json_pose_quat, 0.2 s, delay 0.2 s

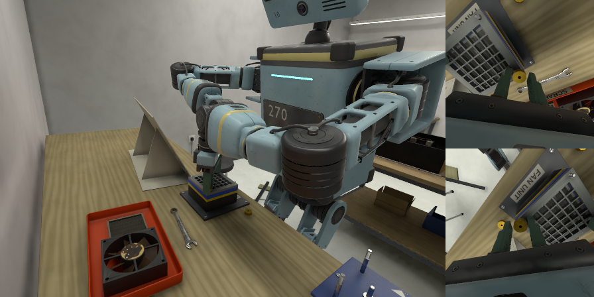R 271 -122 91, -1 0 -100, 45 89 0, 30. L 363 -3 93, 0 0 -100, 62 78 0, 30. Base. Camera 628 527 432, -47 -82 -34, -88 47 8
{"right": {"position": [0.271, -0.122, 0.091], "rotation": [0.002, -0.231, -0.973, 0.001], "gripper": 0.030}, "left": {"position": [0.363, -0.003, 0.093], "rotation": [0.002, -0.328, -0.945, 0.001], "gripper": 0.030}, "base": [0.000, 0.000, 0.000]}

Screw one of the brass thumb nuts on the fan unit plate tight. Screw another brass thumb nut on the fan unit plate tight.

{"right": {"rotation": [0.003, 0.211, -0.978, 0.000]}, "left": {"position": [0.363, -0.004, 0.092], "rotation": [0.002, 0.108, -0.994, 0.002]}}
